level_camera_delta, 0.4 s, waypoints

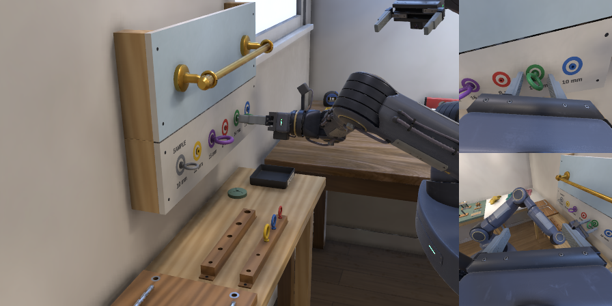R 405 180 1260, -60 35 -72, -76 2 64, 110. L 35 408 1297, -94 0 35, 34 29 89, 50. Camera 638, -1 36 93, 100 3 0

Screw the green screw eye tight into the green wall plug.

R500500500500500500500 L500500500585500468460
